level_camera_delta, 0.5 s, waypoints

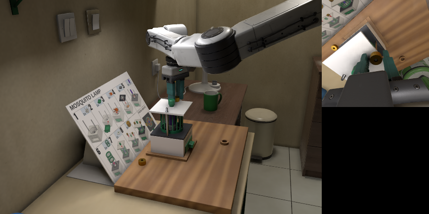R 44 383 1051, 0 100 0, 71 0 70, 34. Base. Camera 1359, -1 37 93, 100 3 0

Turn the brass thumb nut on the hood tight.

R500500500500367500500 B500500500
